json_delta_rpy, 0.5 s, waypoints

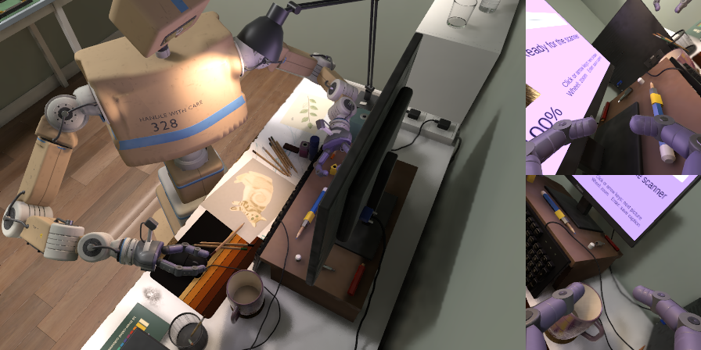R 510 -131 226, 53 82 -21, 73 -31 60, 51, tips 0 -39 146, 0 28 145. L 448 277 228, 74 -67 -7, -52 -50 -69, 30, tips 0 24 130, 0 -23 130. Base. Camera 902 -155 1020, -54 27 -79, 48 88 -3

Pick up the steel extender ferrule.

{"right": {"position": {"x": -0.2, "y": -0.7, "z": 0.0}, "grip": 0.55, "thumb": {"thumb_x": 0.0, "thumb_y": -5.5, "thumb_z": 0.2}, "index": {"index_x": 0.0, "index_y": 15.0, "index_z": 2.0}}, "left": {"position": {"x": 29.2, "y": -31.8, "z": 12.2}, "rotation": {"roll": 5.7, "pitch": -13.1, "yaw": 5.7}, "grip": 0.25, "index": {"index_x": 0.0, "index_y": -0.2, "index_z": 0.1}}}
